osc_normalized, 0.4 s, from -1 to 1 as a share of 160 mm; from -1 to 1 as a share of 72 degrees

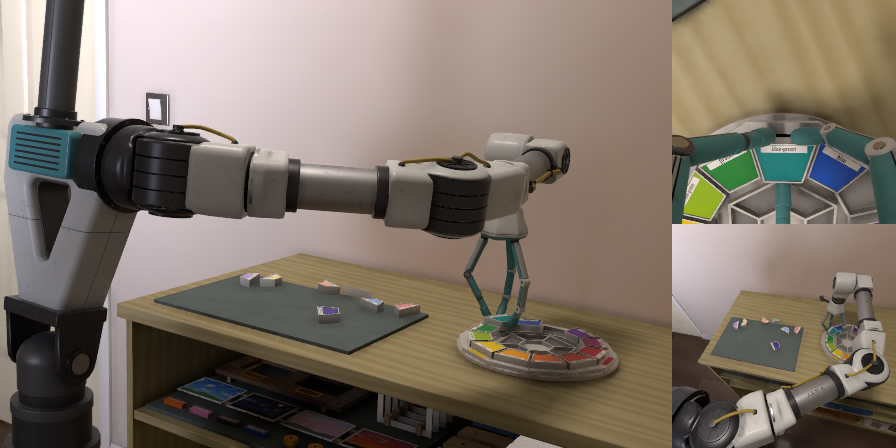R 641 -443 39, 0 0 -100, 54 -84 0, 35, tips 0 -16 200, 12 7 200, -37 20 200. Base. Camera -776 -1072 494, 80 56 -19, 58 -81 4

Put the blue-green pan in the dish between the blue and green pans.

[-0.001, -0.001, -0.029, 0.000, 0.000, 0.000, 0.78, 0.000, 0.000, 0.000, 0.000, 0.000, 0.000, 0.000, 0.000, 0.000, 0.000, 0.000, 0.000]
